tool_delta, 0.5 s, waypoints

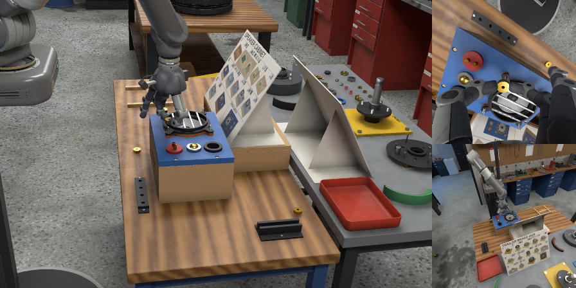R -111 697 1445, 0 100 -2, -62 2 79, 19, tips 0 -24 157, 30 98 176, 0 19 159, -30 98 176. Base. Camera 1694, 2 47 88, 100 -5 0

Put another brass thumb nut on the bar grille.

R500505503500500497485t500507497i500500500m500491496r500500500 B500500500
